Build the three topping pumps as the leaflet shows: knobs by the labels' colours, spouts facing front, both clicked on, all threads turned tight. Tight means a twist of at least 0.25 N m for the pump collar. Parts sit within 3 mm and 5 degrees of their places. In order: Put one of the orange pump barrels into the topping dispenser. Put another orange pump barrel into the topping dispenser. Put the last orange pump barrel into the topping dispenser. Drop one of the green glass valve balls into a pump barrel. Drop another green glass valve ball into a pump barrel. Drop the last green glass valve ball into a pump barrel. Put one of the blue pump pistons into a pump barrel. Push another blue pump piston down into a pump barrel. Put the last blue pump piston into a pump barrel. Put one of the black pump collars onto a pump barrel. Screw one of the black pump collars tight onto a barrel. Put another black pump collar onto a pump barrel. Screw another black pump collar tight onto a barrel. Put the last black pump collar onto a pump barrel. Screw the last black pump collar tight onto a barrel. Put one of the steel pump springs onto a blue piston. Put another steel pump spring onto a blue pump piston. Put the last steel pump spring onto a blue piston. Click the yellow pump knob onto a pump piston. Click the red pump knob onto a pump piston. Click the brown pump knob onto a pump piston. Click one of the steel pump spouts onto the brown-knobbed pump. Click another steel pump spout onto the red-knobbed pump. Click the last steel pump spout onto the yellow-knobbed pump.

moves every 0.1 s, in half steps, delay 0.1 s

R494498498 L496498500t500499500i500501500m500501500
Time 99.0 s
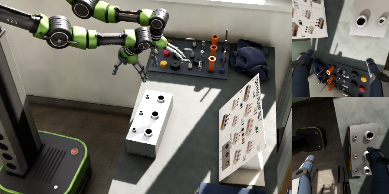C546 R469824603500600500596500471126t500425646i512574647m488574647e403745582 L514823625546588486416548526126t500575645i512426647m488426647e420760653

R502498500500500496500 L496498502t500491500i500509500m500509500
R512500501502502490500 L494498506500502500500t500488500i500512500m500512500
R524502497507504478500 L489502522498508500500t500489500i500511500m500511500
R532502491509504468500 L482506541498516498500t500489500i500511500m500511500
R533496479512502457500 L471508565496526498500t500489500i500511500m500511500
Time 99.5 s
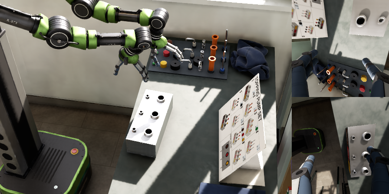C546 R471824603504600501595496470126t500425646i512574647m488574647e402746581 L514823626545588485416548527108t500564646i512438647m488438647e420761654

R530484465515502445500 L460508582494534494500t500489500i500511500m500511500
R516470447515502439500 L450508594494542492500t500489500i500511500m500511500
R497450428513502435500 L439506599495548488500t500499500i500501500m500501500
R476432409509504434500 L435504597497552486500t500483499i500513500m500513500
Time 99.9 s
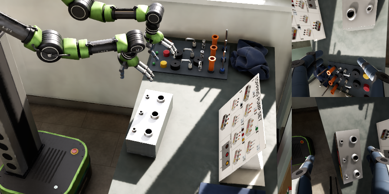C546 R477823599530595508591474467126t500425646i512574647m488574647e390761576 L509825637544586475423551539082t500550646i512451647m488451647e413768662

R461416396503508432500 L432502593501556482500t500496500i500504500m500504500
R449404386499512432500 L432498587503556480500t500497500i500504500m500504500
R443394381497516434500 L432496579507556478500t500503500
R439390381493518436500 L437494573509554478500
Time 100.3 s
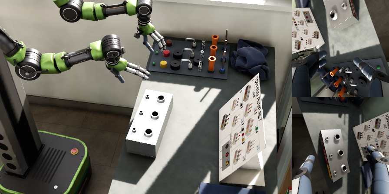C546 R474811584562578509575444463126t500425646i512574647m488574647e367776569 L499826652542582461442557558068t500543646i512458647m488458647e400776670

R435388383491520440500 L441494565513552479500
R435388385489522443500 L445492560515550479500
R433386387486522447500 L449494558519548481500
R433386389484524449500 L451494556521548481500
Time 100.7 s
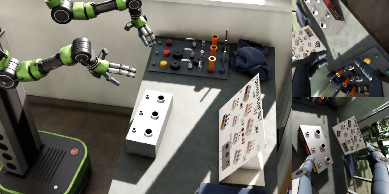C546 R463791563587550497544420460126t500425646i512574647m488574647e342784565 L489825664539579453473559576069t500544646i512458647m488458647e385782674

R433386391482526449500 L453496556523546483500
R431388391480528451500 L453496556525546485500
R431388393478528453500 L455496556527544487500
R429388395474528453500 L457498560529544487500
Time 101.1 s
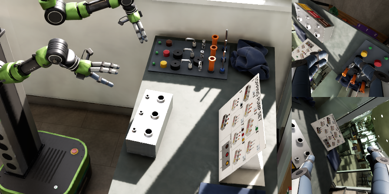C546 R454775548595527484519409463126t500425646i512574647m488574647e331785566 L483824672535581453496551586069t500544646i512458647m488458647e379783674

R429388397472530455500 L457500562533544489500
R427388399470530455500 L459502566534544492500
R427388399468532454500 L459504570536544496500
R425388400466532454500 L459506574538544500500
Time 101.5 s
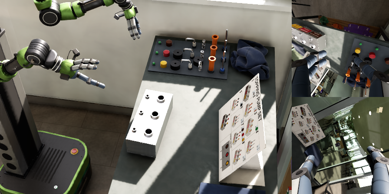C546 R443756530594500467491403476126t500425646i512574647m488574647e320785569 L476824682529587459521536591069t500544646i512458647m488458647e372784674

R422388402462534454500 L456506580542544504500
R418388406458534454500 L452506586544544508500
R416390410452536454500 L448508594545544512500
R416396418450536456500 L446508596545542516500
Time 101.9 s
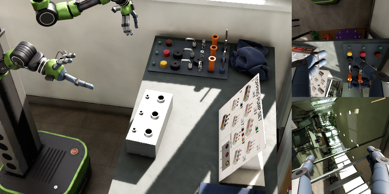C546 R431738514584469454465406499126t500425646i512574647m488574647e314784574 L469826695520594473543517589069t500544646i512458647m488458647e368785674

R423410432452532460500 L448508592541538520500
R432426449456528466500 L452508580535532522500
R450446466465520474500 L463506562525522517500
R465464478475514483500 L474504543517514513500
